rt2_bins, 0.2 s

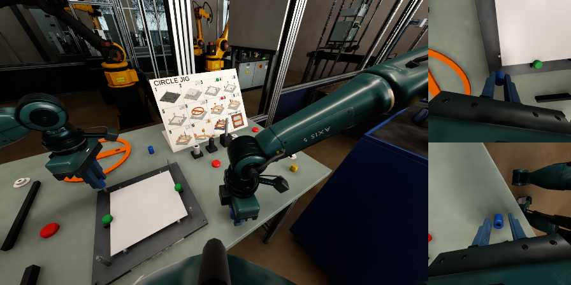R 304 -57 876, 0 0 -100, -98 -18 0, 37. L 367 326 933, -1 0 -100, -98 -18 1, 18. Base. Head 0 38. Camera 116 0 1263, 79 0 -61, 0 -100 0

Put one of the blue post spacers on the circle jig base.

0 128 128 128 128 128 128 168 128 128 112 128 128 128 255 128 128 128 128 128
